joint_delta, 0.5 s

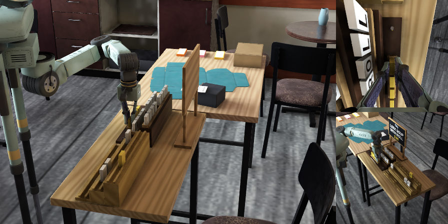R joints -48 98 77 128 76 96 32, 572 -110 56, 0 0 -100, -91 41 0, 11. Torso joints 585. Base. Camera 438 -1716 852, 16 89 -43, 98 -18 0

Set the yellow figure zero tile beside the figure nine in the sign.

R500500500500500500500515 B500500500
